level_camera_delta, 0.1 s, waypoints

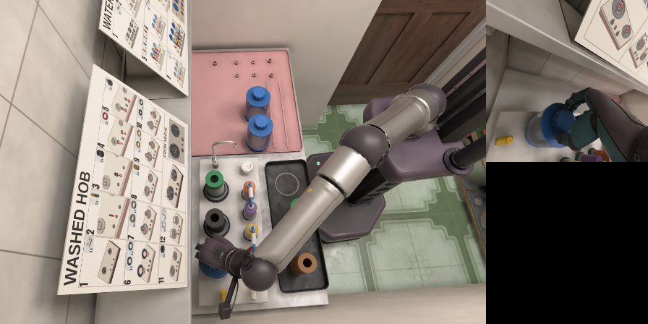R -52 874 67, 1 100 1, -89 0 46, 41, tips 14 17 124, 23 73 126, 7 73 126, -10 43 56, -22 41 51. Base. Camera 1881, 3 92 38, 100 -3 0

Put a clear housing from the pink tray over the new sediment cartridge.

R510470500500499501507t500495500i500505500m500505500r500500500l501499500 B500500500
